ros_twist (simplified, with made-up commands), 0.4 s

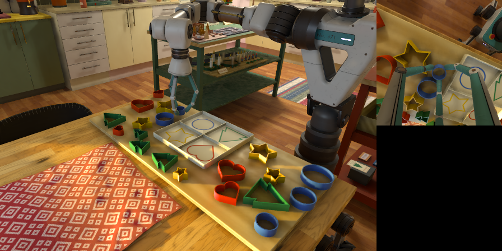R 420 -360 41, 0 0 -100, 0 100 0, 33, tips 0 -22 199, 18 11 199, -22 13 199. Base. Camera 946 400 503, -52 -70 -50, -80 59 1

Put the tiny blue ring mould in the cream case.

twist: {linear: {x: -0.032, y: 0.154, z: 0.063}, angular: {x: 0.01, y: 0.00, z: 0.37}}
gripper: {position: 0.019}
thumb: {thumb_x: 0.000, thumb_y: 0.000, thumb_z: 0.000}
index: {index_x: 0.000, index_y: 0.000, index_z: 0.000}
middle: {middle_x: 0.000, middle_y: 0.000, middle_z: 0.000}
cmd_vel: {linear: {x: 0.000, y: 0.000}, angular: {z: 0.000}}
